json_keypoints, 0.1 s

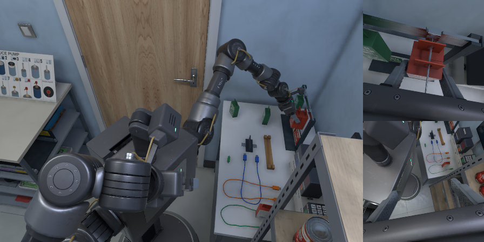R 236 -82 632, -9 54 -83, 84 49 23, 110. L 311 799 196, 57 33 -76, 51 -86 1, 64. Base. Camera 446 -288 1160, -43 52 -74, 76 64 0
{"right": {"points": [247.5, -147.7, 732.3, 181.8, -114.3, 617.4, 291.2, -50.5, 647.0]}, "left": {"points": [243.2, 759.9, 286.5, 332.5, 763.1, 196.0, 289.8, 835.3, 195.4]}, "base": [0.0, 0.0, 0.000]}

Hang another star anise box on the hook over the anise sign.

{"right": {"points": [247.2, -147.9, 732.3, 181.6, -114.4, 617.5, 290.9, -50.7, 647.0]}, "left": {"points": [242.9, 759.6, 286.6, 334.8, 758.5, 196.2, 286.9, 839.5, 195.5]}}
